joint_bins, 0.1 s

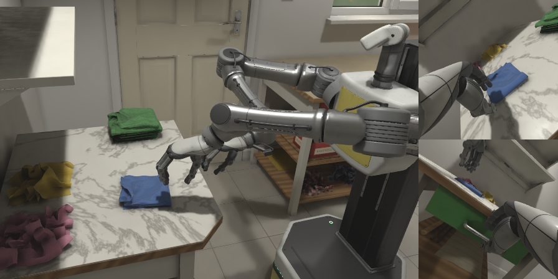R joints 88 50 -90 130 -163 91 -71, 604 -95 752, 54 1 -84, 84 0 54, 34, tips 15 26 134, 25 76 136, 6 76 135, -11 77 132. L joints 105 51 -97 77 -96 43 -136, 775 97 877, 17 -5 -98, -96 23 -18, 41, tips 14 -22 134, 25 -80 136, 7 -80 136, -12 -80 131. Torso joints 476. Base. Camera 980 898 1457, -30 -82 -49, -95 32 5

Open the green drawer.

145 122 106 127 129 127 148 84 128 128 128 128 128 128 128 128 128 128 128 128 128 128 128 128 129 128 127 102 128 128 128 128 128 128 128 128 128 128 128 128 127 128 128 128
